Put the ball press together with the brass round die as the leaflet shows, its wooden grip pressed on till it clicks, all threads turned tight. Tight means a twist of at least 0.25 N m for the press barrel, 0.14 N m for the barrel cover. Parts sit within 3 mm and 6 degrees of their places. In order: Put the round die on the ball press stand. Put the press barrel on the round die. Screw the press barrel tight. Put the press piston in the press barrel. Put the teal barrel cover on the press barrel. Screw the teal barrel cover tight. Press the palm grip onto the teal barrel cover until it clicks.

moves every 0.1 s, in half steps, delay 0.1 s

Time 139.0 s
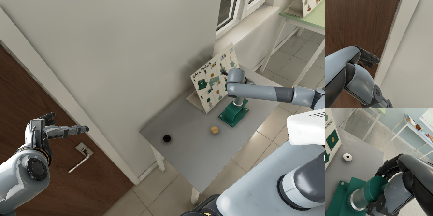C554 R588719423500600499584500554060t517508624i527585625m506585625r487541559e638659357 L421606314528565570594495466096t517513622i529394623m506393625r482393621e467594192

R500500498500390502500r500499506
R498500498500392502500r500500504e560400467
R498498500499392504500r500500503
R498498498499392504500
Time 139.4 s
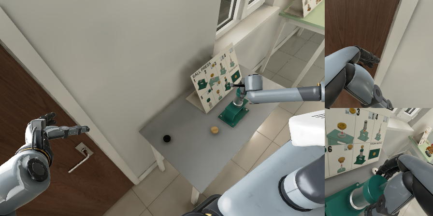C554 R588719423501600499520501598068t517504624i527589625m506590625r487540565e652641351 L421606313528565570594496466096t517513622i529394623m506393625r482393621e467594192

R498498498499396504500
R500500498499404504500
R502498500502434502500
R502496502502470502500
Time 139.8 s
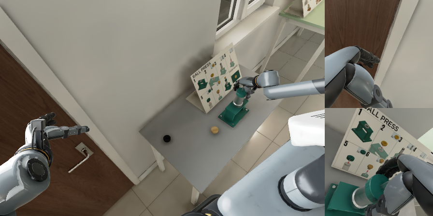C554 R588719423501600499450501586069t517504624i527589625m506590625r487540567e655624349 L421606313528565570594496466096t517513622i529394623m506393625r482393621e467594192

R500498502
hold
Rt500501500m500499500
Rt500506500i499494500m500493500
R500500500500502500500t500512500i499489500m500488500
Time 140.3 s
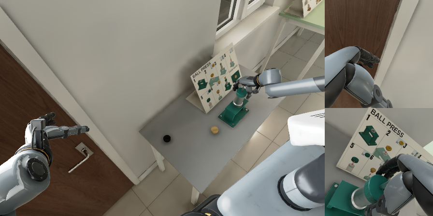C554 R588719423501600499444501583068t517504624i527589625m506589625r487540567e654622349 L421606313528565570594495466096t517513622i529394623m506393625r482393621e467594192

R500500500500506500500t500511500i499489500m500488500
R500500500500508500500t500510500i499489500m500487500
R500500498500518500500t501500500i500500499m500498499
R500500498500532500500t501508499i500497499m500496498r500500498
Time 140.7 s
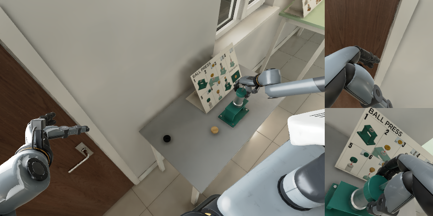C554 R588719423500600499446501584052t516512624i527581625m506580626r487540567e655622349 L421606313528566570594495466096t517513622i529394623m506393625r482393621e467594192

R500500498500556500500t502517498i500494499m500493497r500500497
R500500500500582498500t502520497i499491499m500490497e498552502
R500500500500596498500t501521497i499489499m500488497r500500497 Le500500500
R498498502500598498500t501520497r500500497
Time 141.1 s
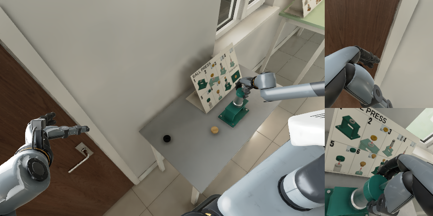C554 R588719423500600499484501599051t517514624i527581624m506580625r487540564e655630349 L421606313528565570594496466096t517513622i529394623m506393625r482393621e467594193

R498498502500598498500m500488498
R500498502502598498500r500500497
R500498502502600498500e438582532
R500498502500600498500
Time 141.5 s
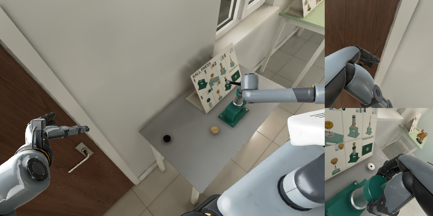C554 R588719423499600499554501584050t516513624i527580624m506579625r487540561e649648353 L421606313528566570594495466096t517513622i529394623m506393625r482393621e467594192

R499498504498598498500r500501498
R499498504499598496500
R500498502501570496500
R500498502500530498500t503521497r500501499
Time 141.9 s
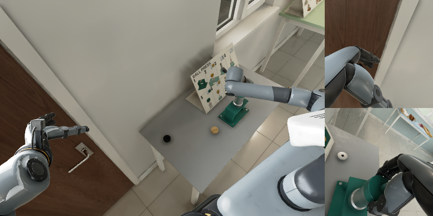C554 R588720423499600499597501525050t516513624i527580625m506579625r487541558e633663358 L421606313528565570594496466096t517513622i529394623m506393625r482393621e467594192

hold
hold
R502498502500498500500t503519497i499491499m500490497r500501499
R502500502500496500500t501509499i500496500m500495499
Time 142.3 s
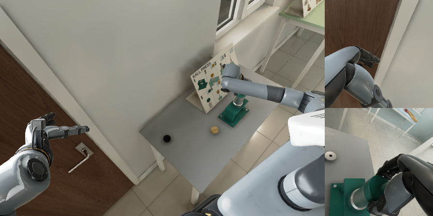C554 R588720423499600499599501512050t516513624i527580625m506580625r487542557e630665359 L421606313528565570594496466096t517513622i529394623m506393625r482393621e467594192

R502498502500496498500t499500500i500501500m500501500r500499500
R500498502500490498500t500499500r500499501
R500498502502454500500t500499500i500502500m500502500e538468494
R500500500500414502500t500498500i500502500m500502500
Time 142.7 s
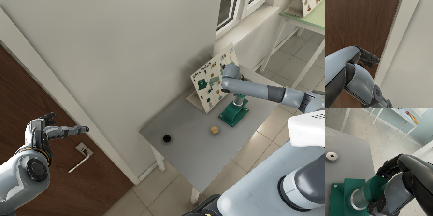C554 R588719423500600500599500517053t515511623i527581625m506581625r487542557e631665359 L421606313528565570594495466096t517513622i529394623m506393625r482393621e467594192

R503500496500398502500t500496500i500504500m500504500
R503500495500394502500t500492500i501507500m500508500r500499504
R501498496500394502500t501493500r500499505e570410469
R498500498500394502500t501497500m500504499r500499506
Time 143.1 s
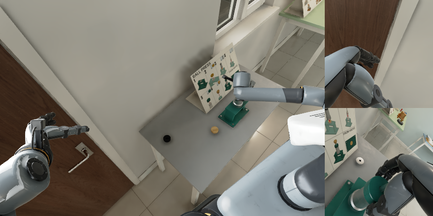C554 R588719423500600500565500576062t515507624i527585625m506586625r487541558e646652354 L421606313528565570594495466096t517513622i529394623m506393625r482393621e467594192

R498502498500394502500r500500505
R498500498500394502500r500500504
R500500498499396504500
R502498498497402504500
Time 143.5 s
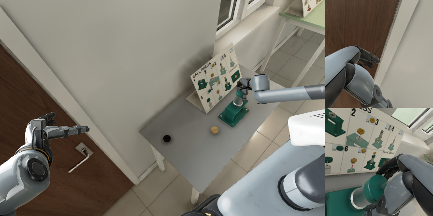C554 R588719423501600499491501600069t516504624i527589625m506590624r487541565e655632349 L421606313528565570594495466096t517513622i529394623m506393625r482393621e467594192

R502498500499436504500
hold
hold
R500498502500500500500
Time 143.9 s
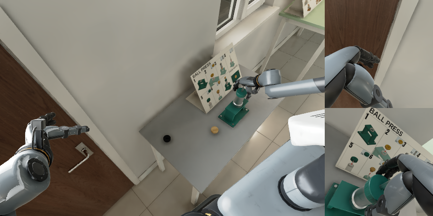C554 R588719423500600499446501584069t516504624i527589625m506590624r487541566e655623349 L421606313528565570594496466096t517513622i529394623m506393625r482393621e467594192

hold
hold
R500500500500502500500t501502500i500498500m500498500
Rt501508500i499492500m500492500
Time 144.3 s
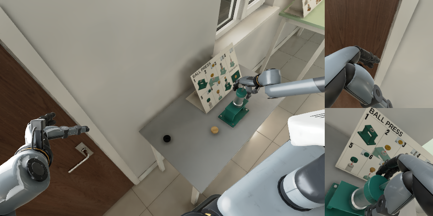C554 R588719423500600499446501584069t516504624i527589625m506590624r487541566e655623349 L421606313528565570594495466096t517513622i529394623m506393625r482393621e467594192

R500500500500504500500t500512500i499488500m500488500
R500500500500510500500t500512500i499488500m500488500
R500500498500524500500t500511500i500496500m500488500
R500500498500540500500t501503500i500499500m500499500e502516498
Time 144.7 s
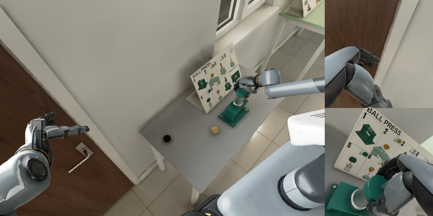C554 R588719423500600500449501586052t516512624i527581625m506581625r487541566e655623349 L421606313528566570594495466096t517513622i529394623m506393625r482393621e467594192

R500502498500564500500t502511499i500495500m500496499r500500498
R500502500500586498500t502518498i499491499m500493498r500500497
R500502500500596498500t502519497i499490499m500491498
R500500502500596498500t501520497i499488499m500489498r500500497
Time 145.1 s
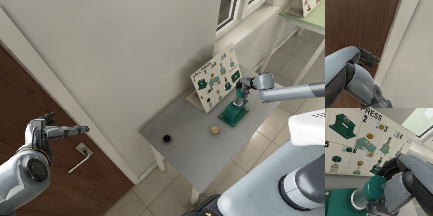C554 R588719423500600499492501600051t517513624i527581625m506581625r487541565e655631349 L421606313528565570594496466096t517513622i529394623m506393625r482393621e467593192

R500500502500598498500r500500497e458590524
R500500502500598498500
R500500502500596498500t502521497r500500497
R500500502500598498500e428570530
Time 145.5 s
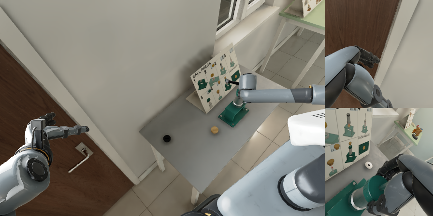C554 R588719423499600500560501580050t516513624i527580625m506579625r487541561e647650353 L421606313528566570594495466096t517513622i529394623m506393625r482393621e467594192

R500500502500598498500
R500500502498590498500r500501498
R500500502498558498500
hold
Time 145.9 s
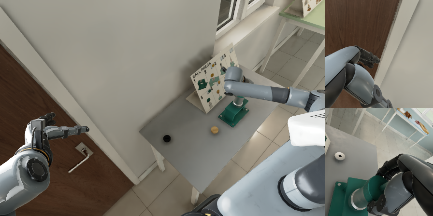C554 R588720423499600500598501522050t516513624i527580625m506580625r487541559e632664358 L421606313528565570594496466096t517513622i529394623m506393625r482393621e467594192

Rr500501499
R502498500500500500500
hold
R500500502t503516498i499492499m500493498
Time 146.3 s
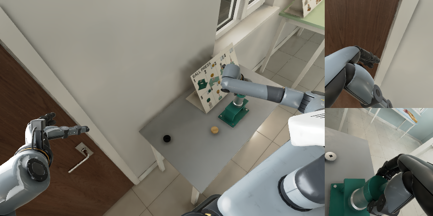C554 R588719423499600500599501513050t516513624i527580625m506580625r487542557e630666359 L421606313528565570594496466096t517513622i529394623m506393625r482393621e467594192

R500500502500498500500t501505500i500497500m500497500
Rt500499500i500501500m500501500
R502500502500496500500t500499500i500501500m500501500
R500502502500488500500t500498500i500502500m500502500
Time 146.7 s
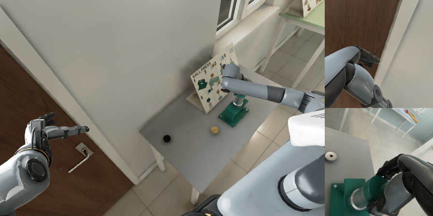C554 R588719423499600500599501513052t516511624i527581625m506580625r486542557e630665359 L421606313528565570594496466096t517513622i529394623m506393625r482393621e467594192

R500500500500454500500t500498500i500502500m500502500e538472494
R500500500500416500500t500495500i501505500m500506500r500499502
R500498498500398502500t500494500i501507500m500508500r500499505
R501500494500394502500t501495500r500498506e578422469
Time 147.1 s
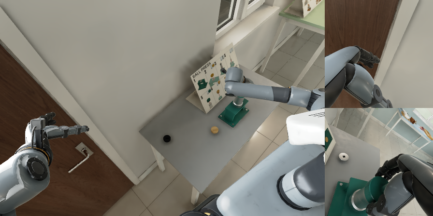C554 R588720424500600500589500545058t516509624i527583625m506584625r487542557e637660357 L421606314528566570594495466096t517513622i529394623m506393625r482393621e467594192

R501500496500394502500m500503500r500499506
R500500498500392502500t501499500r500499505
R500500500499394504500e544398474
R498500498499394504500
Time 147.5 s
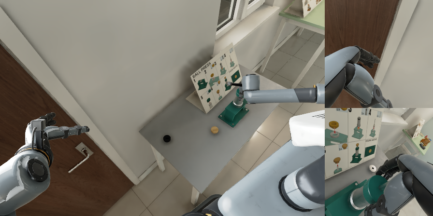C554 R588720423501600499530500595069t517504624i527589625m506590625r487540565e652642351 L421605313528565570594496466096t517513622i529394623m506393625r482393621e467594192

R498498498499396504500
R500500498500402502500
R502498502502436502500
R501496504
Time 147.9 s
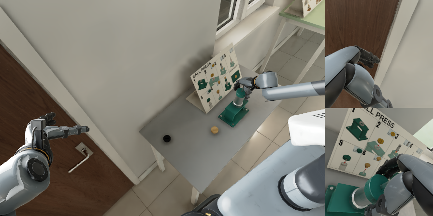C554 R588720422502600499455502589069t517504624i527589625m506590625r487540566e655625349 L421606313528565570594496466096t517513622i529394623m506393625r482393621e467593192

hold
hold
Rt500502500m500498500
R500500500500502502500t500507500i500495500m500492500
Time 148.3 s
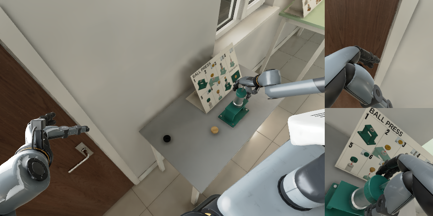C554 R588719423501600500446500584069t517504624i527589625m506590625r487540566e655623349 L421606313528565570594495466096t517513622i529394623m506393625r482393621e467593192

R502500500500506500500t500512500i499490500m500488500
R502500500500510500500t500511500m500488500
R500500500500522500500t500510500i499490500m500491500
R500500500498538500500t500501500i500500499m500497499
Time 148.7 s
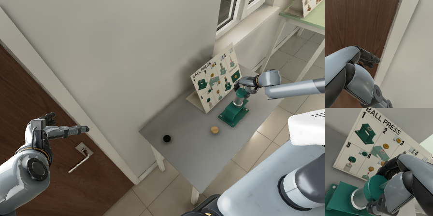C554 R588719423500600500451500587052t517512624i527582625m506581626r487540566e655624349 L421606313528566570594495466096t517513622i529394623m506393625r482393621e467593192

R500502498498562500500t501509499i500497499m500495498r500500498e502536500
R500502498500582498500t502517498i500494499m500492497r500500497
R500500500502590498500t501519497i499492499m500490497
R500500502500592498500t501520497i499489499m500487497r500500497
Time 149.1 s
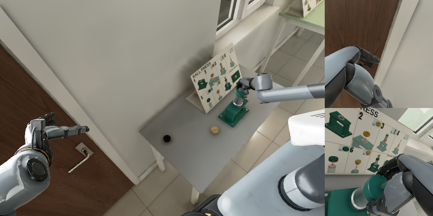C554 R588720423500600499499501600051t517514624i527582625m506581625r487540564e655631349 L421606313528565570594496466096t517513622i529394623m506393625r482393621e467593192

R500500502500592498500r500500497e463584523
R500498502500592498500
R499498504500592498500r500500497
R500498502500592498500
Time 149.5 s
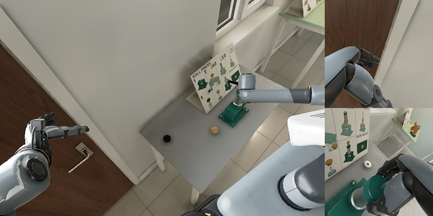C554 R588720423499600499563501578050t517513624i527580625m506579625r487540561e648649353 L421606313528566570594495466096t517513622i529394623m506393625r482393621e467594192

R500498502500592498500e429560528
R500498502500586498500i499492499m500489498r500501498
R500498502498564498500
R500498502498538498500
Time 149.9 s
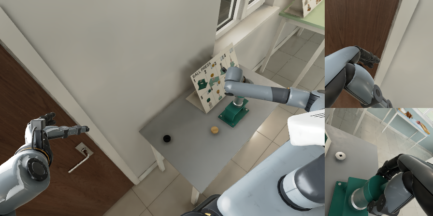C554 R588720423499600500597501524050t516513624i527580625m506579625r487541558e634663358 L421606313528566570594495466096t517513622i529394623m506393625r482393621e467594192

R500498502500518498500r500501499
hold
Rt504521497r500501499
hold
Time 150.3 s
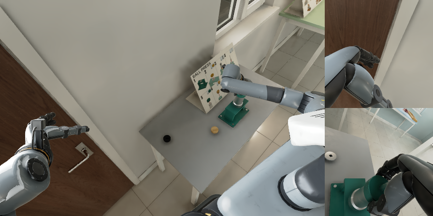C554 R588720423499600500599501512050t515513624i527580625m506580625r487542557e630666359 L421606313528565570594496466096t517513622i529394623m506393625r482393621e467594192

Rt503516498i500493499m500491498
R502498502500498500500t500505500i500498500m500497500
R502500502500496500500t499500500i500501500m500501500
Rt499499500
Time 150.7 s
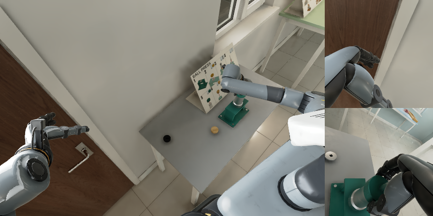C554 R588720423499600500599501513052t516512624i527581625m506580625r487542557e630666359 L421606313528565570594495466096t517513622i529394623m506393625r482393621e467594192

R500500500500490500500t500499500i500502500m500502500
R500500500500456500500t500498500i500503500m500502500
R500500500500420500500t501495500i501506500m500507500r500499502e564452485
R500498498500404500500t501493500i501507500m500509499r500499505
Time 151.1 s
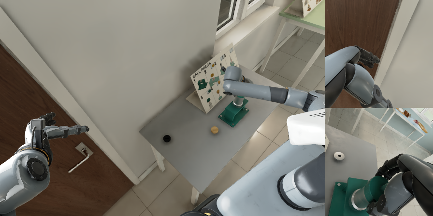C554 R588720423499600500594501535056t515510624i527583625m506583625r487542557e633664358 L421606314528566570594495466096t517513622i529394623m506393625r482393621e467594192

R501498496500400502500t501495500m500506499r500499505
R501500496500400502500i500502500r500499506
R500500498500400502500r500499505e559406473
R498502498500400502500r500499504
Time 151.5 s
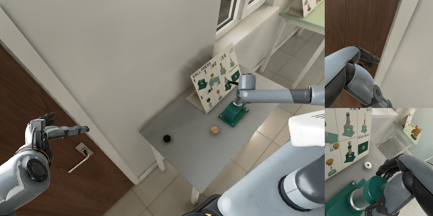C554 R588720423501600500545500589068t516504624i527589625m506590624r487540563e648649353 L421606313528565570594495466096t517513622i529394623m506393625r482393621e467594192

R498502498499400504500
R500500498497400504500r500500501
R502498498499408504500
R502496500502442502500
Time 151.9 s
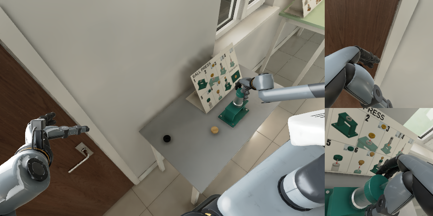C554 R588720423501600499472501596069t516504624i527589625m506590624r487540566e655630349 L421606313528565570594495466096t517513622i529394623m506393625r482393621e467594192

Rr500500501
R500500502500498502500
R500500502
hold
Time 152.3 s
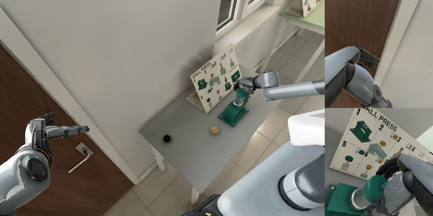C554 R588720423500600500456500590069t516504624i527589625m506590624r487540567e655625349 L421606313528565570594495466096t517513622i529394623m506393625r482393621e467594192

Rt501502500i500497500m500497500
Rt501508500i499491500m500492500
R500500500500502500500t500511500i499488500m500488500
R500500500500506500500t500511500i499488500m500488500
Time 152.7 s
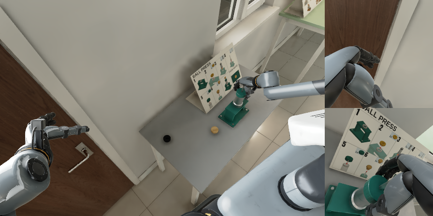C554 R588720423500600500457500590059t517508624i527584625m506585624r487540567e655625349 L421606313528565570594496466096t517513622i529394623m506393625r482393621e467594192

R500500498500510500500t500510500i500499500
R500502498500522500500t501502500i500499500m500499500
R500502498500534500500t502510499i500496500m500496499r500500498
R500500498500540500500t502518498i499491499m500492498r500500497
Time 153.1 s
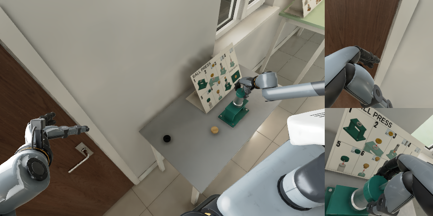C554 R588720423500600500468500595052t516512624i527581625m506581625r487540567e656627348 L421606313528565570594495466096t517513622i529394623m506393625r482393621e467594192

R500502500500542500500t502519498i499490499m500490498
R500502500498542498500t501519497i499487498m500488497r500500497e495530505
R500500500498542498500r500500497
R500500500500540500500r500500497
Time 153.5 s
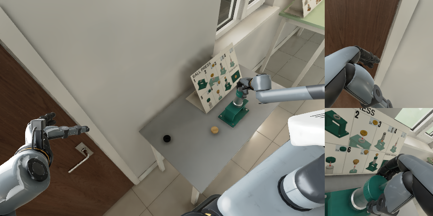C554 R588720423500600499499501600050t517513624i527580625m506580625r487540563e655633349 L421606313528565570594495466096t517513622i529394623m506393625r482393621e467594192

R500500500500540500500t502520497i499489499r500500497
R500500500500540498500
R500500500500540498500r500501497
R500500500500542500500
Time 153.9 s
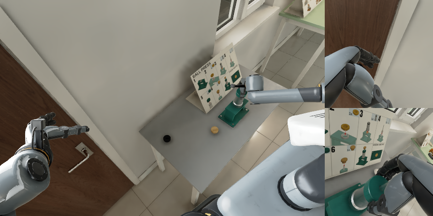C554 R588720423500600500529500596050t515513624i527579625m506580624r487540560e653642350 L421606313528565570594495466096t517513622i529394623m506393625r482393621e467594192

R500500500500542500500
R502500500500540498500t505520497r500501498e477530514
R502500498500540498500
R502500498500530500500
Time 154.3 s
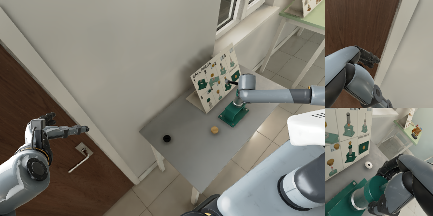C554 R588720423500600500556500583050t514513623i526579625m506580624r487541557e649649352 L421606313528565570594495466096t517513622i529394623m506393625r482393621e467594192

R500500500500520500500
R500500498500498500500t509520497r500501500
hold
Rt510521497
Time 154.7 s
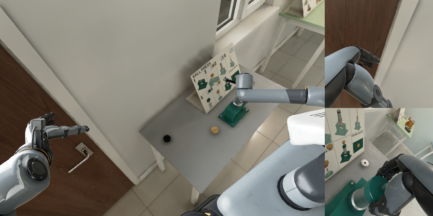C554 R588720423500600500561500579050t513513623i526579625m506580624r486542556e646652353 L421606313528566570594495466096t517513622i529394623m506393625r482393621e467594192

hold
R500500500
Rt507515499i499492499m500492499
Rt502505500i500497500m500497500
R500502500t500499500i500501500m500501500
Rt500499500m500501500
Rt500499500i500502500m500502500
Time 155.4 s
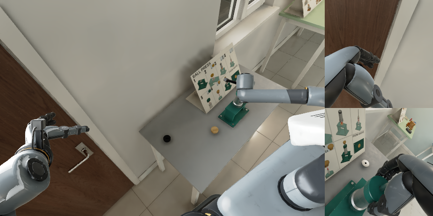C554 R588720423499600500561500579052t514511623i527580625m506581625r486543557e647652353 L421606313528565570594495466096t517513622i529394623m506393625r482393621e467594192

R500500500t500498500i500502500m500502500
R500494500t501495500i501506500m500506500r500499502
R500474500t502493500i501508500m500508500r500499505
R500450498m500506500r500499505
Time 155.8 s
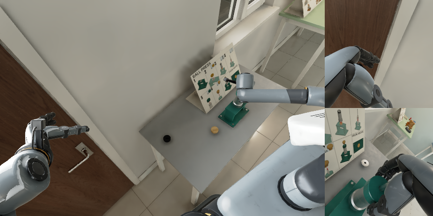C554 R588719423499600500562501578060t514508623i527585625m506585625r487542558e647652353 L421606313528565570594495466096t517513622i529394623m506393625r482393621e467594192

R497428493t502497500i500503500r500499505
R492418488r500499505
R488428481t501500500r500499504e507462506
R488446481r500499503
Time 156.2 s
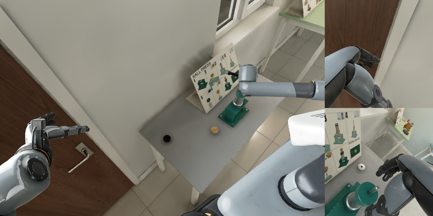C554 R587704421499600500562500578069t516504623i527589625m506589625r487541564e649645354 L421606313528565570594495466096t517513622i529394623m506393625r482393621e467594192

R492470488
Rr500500501
hold
hold
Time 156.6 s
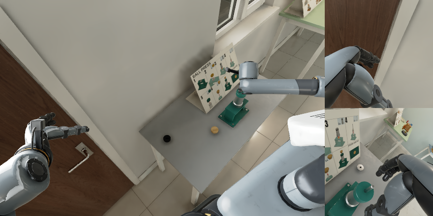C554 R585698419499600500562500578069t517504623i527589625m506589625r487540566e650641354 L421606313528565570594495466096t517513622i529394623m506393625r482393621e467594192

hold
Rt500498500i500502500m500495499
Rt500493500i501508500m500478491
Rt500487499i501511500m500459470
Rt500486498i501512499m500462456
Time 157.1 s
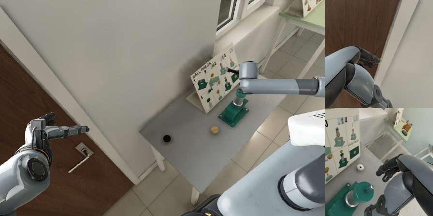C554 R585698419499600500562501578068t516502624i528592625m506582622r487540567e649642354 L421606313528565570594495466096t517513622i529394623m506393625r482393621e467594192

Ri501508499m500478461
Rt500494499
hold
hold
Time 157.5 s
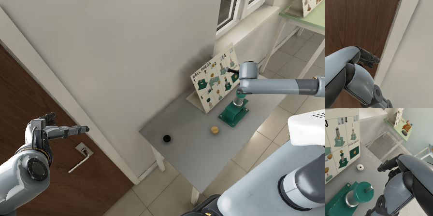C554 R585699419499600500562501578070t516488622i529605624m506544577r487540567e649642354 L421606313528565570594495466096t517513622i529394623m506393625r482393621e467594192

hold
R489490475503496505500t501503501i500497501
R476480448508494512500t500508502i499492501
R468472426509492518500t500511502i499488501
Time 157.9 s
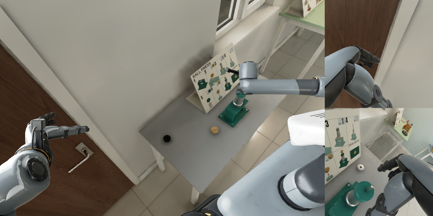C554 R584698417498600501561501579070t516487622i529604624m506544575r487540567e650641353 L421606313528566570594495466096t517513622i529394623m506393625r482393621e467594192

R466472417510492520500i499489500
R473490433507492518500t500505500
R480508457503494513500t500504500i500500499
R483518472504496511500t500504500i500499500
